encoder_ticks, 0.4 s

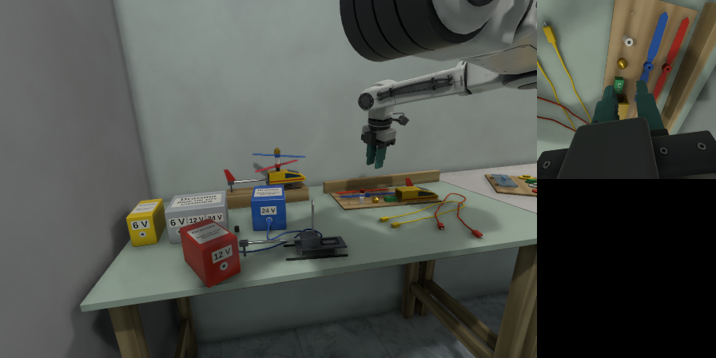R joints 106 84 -100 104 72 -73 -75, 620 -510 165, 15 -17 -97, 95 -24 19, 25. Torso joints 469. Base. Camera 210 300 369, 74 -61 -28, -65 -76 -6
3256,3003,912,3228,2867,1215,1199,25,469,0,0,2048

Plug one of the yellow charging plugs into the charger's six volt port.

3291,3037,780,3292,2916,1269,1265,25,467,0,0,2048
